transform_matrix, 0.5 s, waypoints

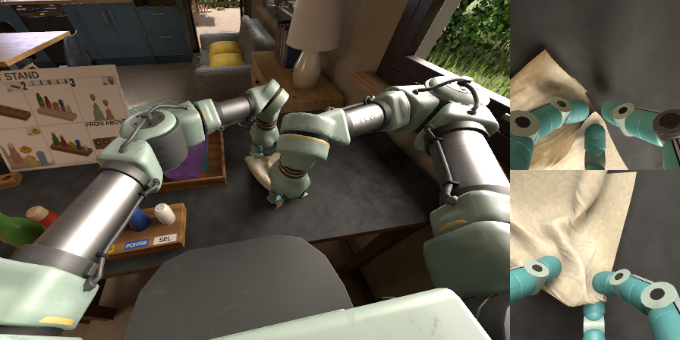R 370 -135 59, 21 -1 -98, -98 0 -21, 21, tips 0 -39 147, 8 2 145, -8 3 146. L 588 -125 18, 23 2 -97, 97 11 23, 13, tips 0 15 147, 13 -7 146, -13 -7 146. Base. Head -10 48. Camera 104 -16 479, 65 -11 -75, -17 -98 0
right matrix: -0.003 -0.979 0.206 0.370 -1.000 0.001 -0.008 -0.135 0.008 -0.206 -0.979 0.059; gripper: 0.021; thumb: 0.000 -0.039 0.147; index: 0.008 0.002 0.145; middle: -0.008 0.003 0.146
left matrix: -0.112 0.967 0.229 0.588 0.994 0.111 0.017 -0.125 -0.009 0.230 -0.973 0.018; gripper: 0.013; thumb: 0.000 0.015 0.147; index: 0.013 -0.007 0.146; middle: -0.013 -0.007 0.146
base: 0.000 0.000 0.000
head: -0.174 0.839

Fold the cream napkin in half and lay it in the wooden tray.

right gripper: 0.006; index: 0.004 0.002 0.144; middle: -0.004 0.002 0.144
left matrix: -0.112 0.967 0.229 0.585 0.994 0.111 0.017 -0.128 -0.009 0.230 -0.973 0.018; thumb: 0.000 0.014 0.147; index: 0.013 -0.007 0.147; middle: -0.012 -0.007 0.147
head: -0.176 0.839
